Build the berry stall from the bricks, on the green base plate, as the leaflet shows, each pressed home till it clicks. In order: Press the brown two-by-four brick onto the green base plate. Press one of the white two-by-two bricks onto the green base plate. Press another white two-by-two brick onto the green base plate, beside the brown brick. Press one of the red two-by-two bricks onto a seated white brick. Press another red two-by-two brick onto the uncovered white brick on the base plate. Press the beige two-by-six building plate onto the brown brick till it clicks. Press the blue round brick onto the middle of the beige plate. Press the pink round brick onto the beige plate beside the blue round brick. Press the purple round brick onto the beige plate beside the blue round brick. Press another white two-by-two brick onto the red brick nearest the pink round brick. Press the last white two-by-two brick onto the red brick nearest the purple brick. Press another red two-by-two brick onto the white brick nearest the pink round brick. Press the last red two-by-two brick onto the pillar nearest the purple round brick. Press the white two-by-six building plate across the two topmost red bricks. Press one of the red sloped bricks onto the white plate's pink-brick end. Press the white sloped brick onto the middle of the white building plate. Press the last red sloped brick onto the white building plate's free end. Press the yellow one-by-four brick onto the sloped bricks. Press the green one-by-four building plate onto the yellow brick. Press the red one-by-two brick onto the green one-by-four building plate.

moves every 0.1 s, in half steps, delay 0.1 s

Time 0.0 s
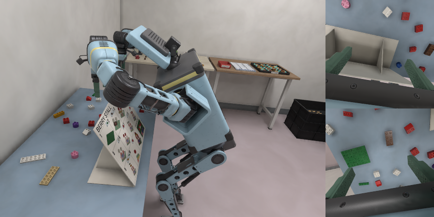C528 R452611563500600500495500400110e485572630 L443604477500600500504500600110e477570412

hold
R501500494
R501498488500502500460
R502520478500502500460
R503558472500502500460
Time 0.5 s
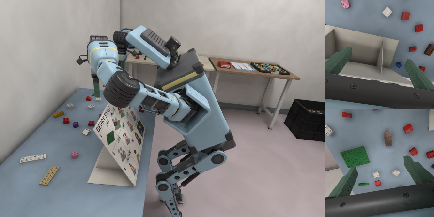C528 R452612561500600500494500400081e484572628 L443604477500600500504500600110e477570412

R503586470500502500468
R503592470500502500500e477532490
R503590470498504500500e479528486
R503590470e476532484
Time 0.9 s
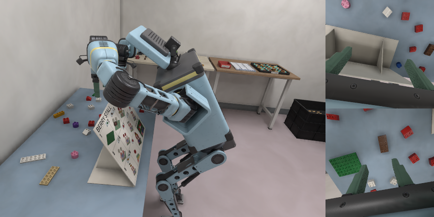C528 R453632554500600500492500400049e478579626 L443604477500600500504500600110e477570412

R504586474500502500500e476534484
R502580480500502500500
R503568486
R501552492498502500500
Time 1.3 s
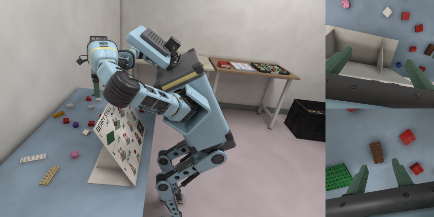C528 R453649549500600500491500400049e474587622 L443604476500600500504500600110e477570412

R500534498
R500514500
hold
hold
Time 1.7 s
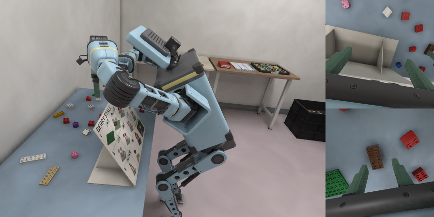C528 R453654549500600500490500401049e473590622 L443604477500600500504500600110e477570412

R501532512
R500560522e503524514
R502552518e503520512
R501528506500500502500
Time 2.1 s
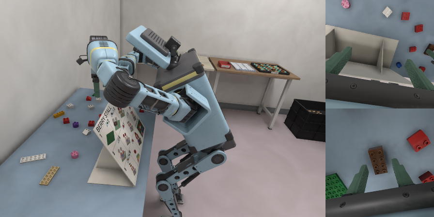C528 R453663552500600500490500401049e474593624 L443604477500600500504500600110e477570412

R500522500
R500522498
R500520500
R500512500
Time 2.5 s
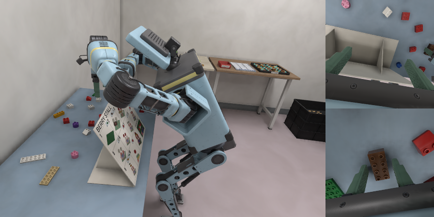C528 R453667552500600500490500401049e473596624 L443604477500600500504500600110e477570412

hold
hold
R500500500500500500460
R500500500500500500460
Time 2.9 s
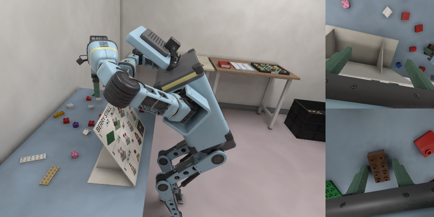C528 R453668552500600500490500401040e473596624 L443604476500600500504500600110e477570412

R500500500500500500460
hold
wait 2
R500488500
R500476502500502500500
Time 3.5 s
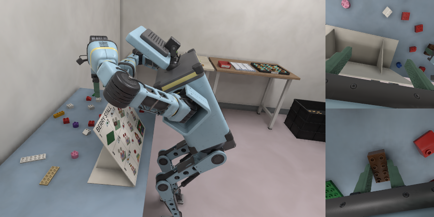C528 R453668552500600500490500401030e473596624 L443604477500600500504500600110e477570412

R498470504500510500500
R499470508500520500500
R498468520500530500500
R497472532500534498500
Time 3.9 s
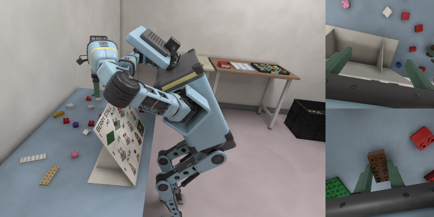C528 R453661553499600500479500402030e475593626 L443604476500600500504500600110e477570412

R496480543500536498500
R496486549502538500500e527488534
R496492551502538500500e529492536
R494494551500538500500e531498537
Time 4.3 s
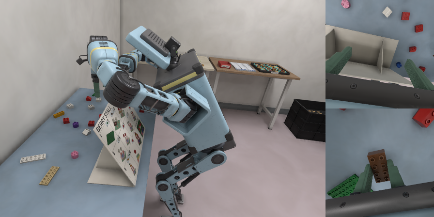C528 R452657563500600500453500412030e481591634 L443604477500600500504500600110e477570412

R495496553500538500500e533498537
R495494553500538500500
R495496553500538500500
R492494551500538500500
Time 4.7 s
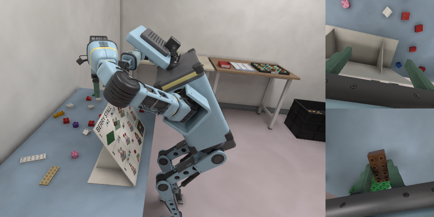C528 R452656574500600500429500429030e488591642 L443604477500600500504500600110e477570412

R494496551502538500500
R494496551502538500500
R494496551500538502500
R494500551500538500500
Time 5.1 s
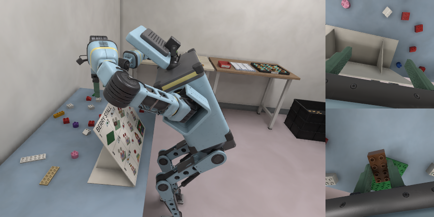C528 R450655585500600500412500453030e495592648 L443604476500600500504500600110e477570412

R496506547500538500500
R497512538500538500500
R499516528500536500500e515500509
R498520520500536500500e509502505
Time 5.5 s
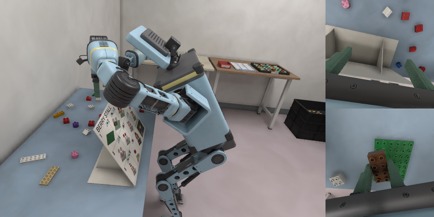C528 R450656595500600500402500480030e501594652 L443604477500600500504500600110e477570412

R497520510500532500500
R498520504500524500500
R500512502500512500500
hold
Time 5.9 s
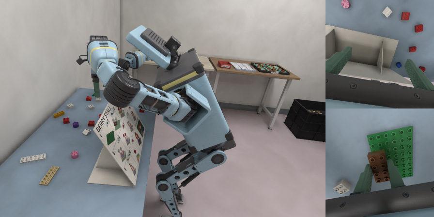C528 R449661597500600500400500501030e501595652 L443604477500600500504500600110e477570412

hold
hold
R500506502
R501512506
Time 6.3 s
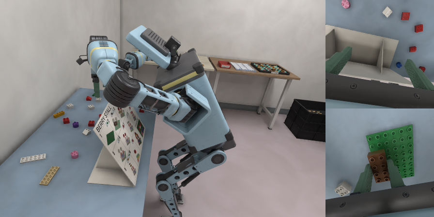C528 R449661597500600500400500502030e501596652 L443604476500600500504500600110e477569412

R500516504
R500516502
R500514500
R500512500
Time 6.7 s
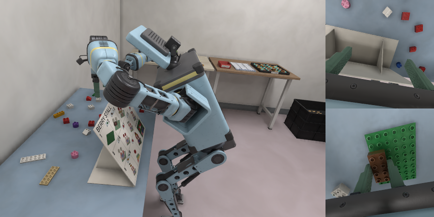C528 R450665598500600500400500502030e501597653 L443604476500600500504500600110e477569412

R500514500
R500516500
R500522500
R500528500
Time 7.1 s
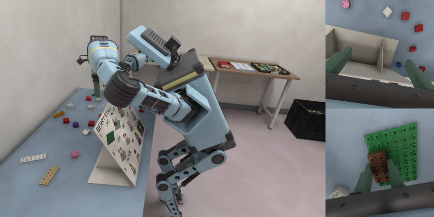C528 R450666598500600501400500502030e501598652 L443604476500600500504500600110e477569412

R500530500
hold
hold
R500512500 L478490506501500508500
R500500500500502500513 L459476510504500520500
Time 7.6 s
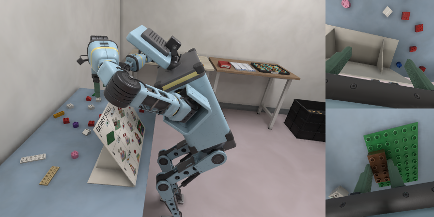C528 R449666598500600501400500502030e501598652 L443604476499600500504500600110e477569412

R500498500 L441464513506500528500
R500494500 L433456514507500534500
R500478500 L433454514507500537500
R498460500e502480498 L437458514507500537500
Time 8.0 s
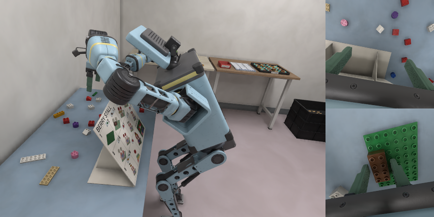C528 R449665598500600501400500503043e501597653 L430595479478597505505496600110e477567414

R484452499e495472492 L449466511507500532500
R468450501e485476487 L463476507504500524500e494512501
R456444502 L478488504503500512500
R450436500
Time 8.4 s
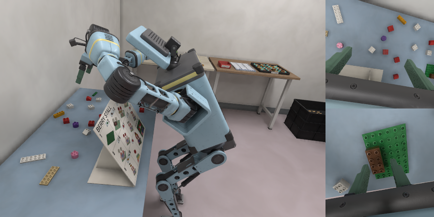C528 R445655598500600501400500502043e499592650 L420589481458590508506493600110e476568415

R454442502
R458448502
R466458501
R476470500
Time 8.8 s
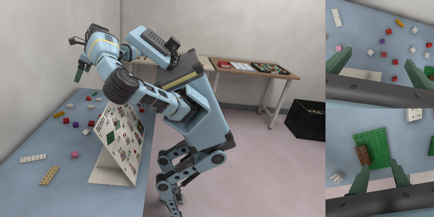C528 R435642599500600500400500502043e494588646 L419589481458590509506493600110e476568415

R488484501
R496496500
hold
hold
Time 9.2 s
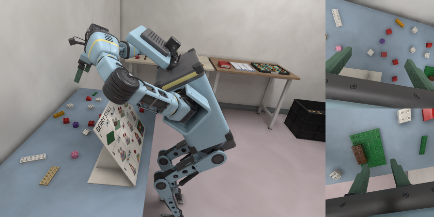C528 R433639599500600501400500502043e493587645 L419589481458590509506493600110e476568415

hold
B500500501
B503503511
B507508528
B510513545
L496504492500500500500 B512516554
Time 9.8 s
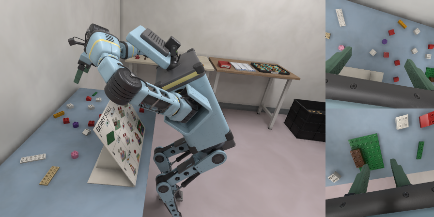C528 R427639590499600500400499497043e481587637 L420588472457590506500493600110e482568406

B513516555
B512514548
L502498504 B508509533
B503504514
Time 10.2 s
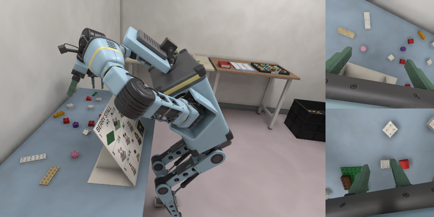C528 R411639561500600501402500481043e460587618 L423589443457590500485493599110e494568389

R501500504498500500500
hold
hold
hold
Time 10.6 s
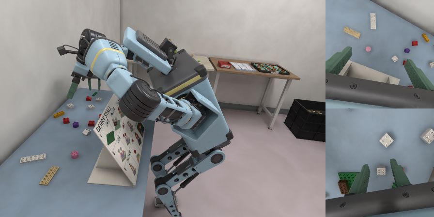C528 R411639559500600500402500480043e460587618 L424588442457590499484493598110e494568389

hold
hold
hold
R500504498e492536501 L500504502e476536501
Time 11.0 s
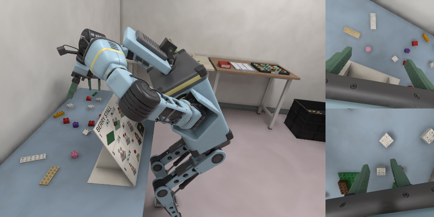C528 R411639559500600500402500480043e460587618 L424589442457590499484493598110e494568389

R500514498e482594502 L500514502e438596508
R498520500e478622495 L498520502e423626520
R498512502e483608488 L498514500e435606530
R500502502e489564488 L502502498500500500500e465556522
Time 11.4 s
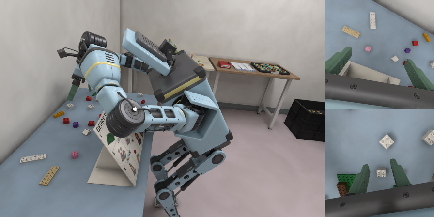C528 R410642559500600500402500480043e456609616 L423591442457590499484493598110e481589393

R502498502500500500500
hold
R500500500
hold
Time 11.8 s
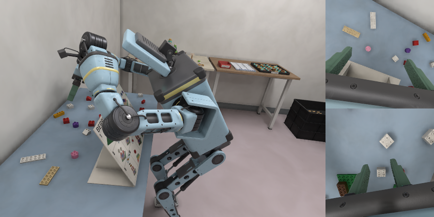C528 R411642559500600500402500480043e455612616 L424591442456590499484493598110e479592394

R492490497500494500500
R481474493500484500506e490472487
R455484486500476500500e483456476
R430508480500470500500e473472458
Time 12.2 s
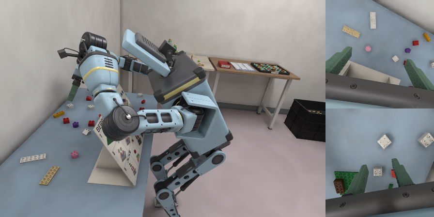C528 R406639558500600500405500470049e453606613 L424591442456590499484493598110e479592394

R416530477500466500500e469498445
R415540474500464502500e466508437
R417542475500464502500
R418544477500466502500
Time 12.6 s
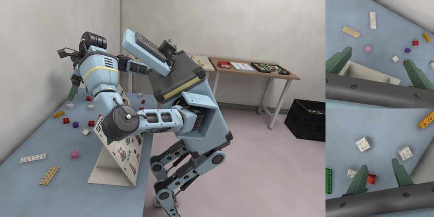C528 R387646553501600500416500446049e446607599 L424591442457590499484493598110e479591394

R426548478500466502500
R436554481502464500500
R455552488502468500500
R477546493500476502500
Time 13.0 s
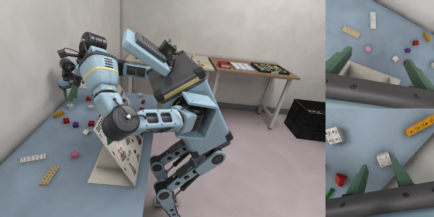C528 R374657549501600500432501427049e441609584 L424591442457590499484493598110e479591394

R490532497500486502500
R498514500500494502500
R500502500
hold
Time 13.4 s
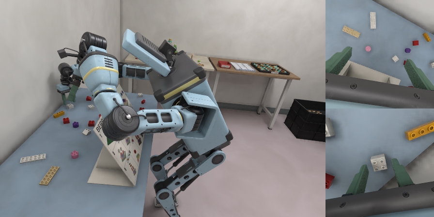C528 R373661549500600500437500422049e441611583 L424591442456590499484493598110e479591394

hold
R498508502
R497520506
R497530506
R499530504
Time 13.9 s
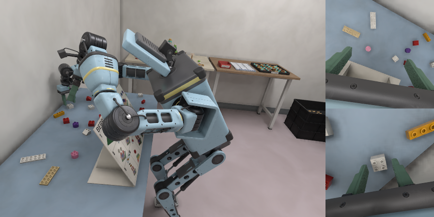C528 R372664549500600500437500422049e441613583 L424591442456590499484493598110e479591394

R500522500
R500512500
R500506500
hold
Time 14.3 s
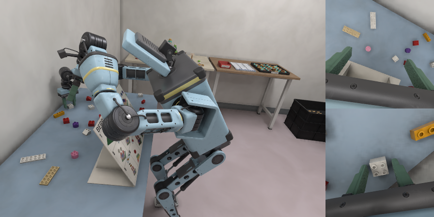C528 R372668549500600500437500422049e441615583 L424591442456590499484493598110e479591394

hold
R500500500500500500460
R500500500500500500460
R500500500500500500460
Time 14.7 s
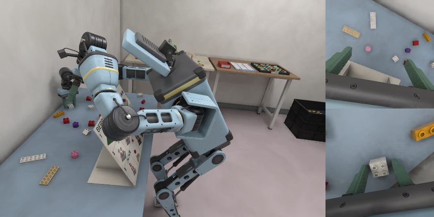C528 R372668549500600500437500422037e441615583 L424591442456590499484493598110e479591394

R500500500500500500490
R500500500500500500490
R500500500500500500490
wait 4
R500488500 L518500500501500490500e509482495
R502474500 L538498501501500480500e519460491
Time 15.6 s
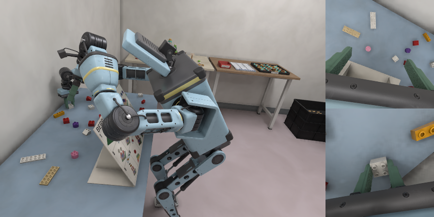C528 R372668550500600500437500422030e441614583 L424591442457590499484493598110e480590393

R510456497 L559494500502498472500e528448488
R519446494 L570496501501498466500e532442490
R525434493 L570496501501498464500e535438493
R527426494 L564494501501498464500e533444496
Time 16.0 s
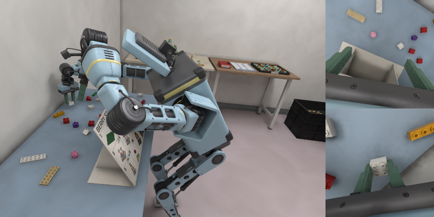C528 R375658549499600500437500422030e442609587 L437591442479598499482497598110e487578391

R525428493 L553494499502498468500e526456500
R523438495500500498500 L538496501501500476500e520466503
R519452494 L520498501500500486500e510482503
R513464496 Le502494502
